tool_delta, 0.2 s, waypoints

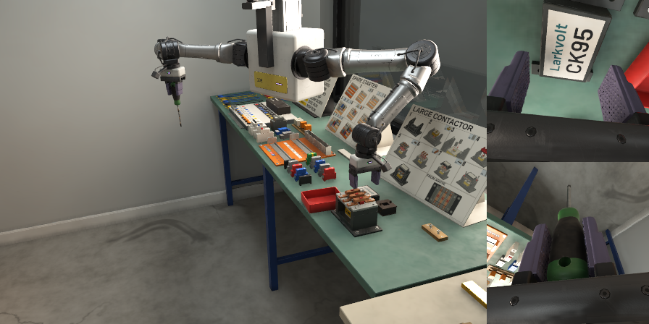R -324 447 1811, 0 100 0, -92 0 38, 31. L 376 702 1357, 0 100 0, -96 0 -27, 72. Base. Camera 763, -3 40 92, 100 7 0

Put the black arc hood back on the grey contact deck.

R500500500500500500469 L499500501 B500500500
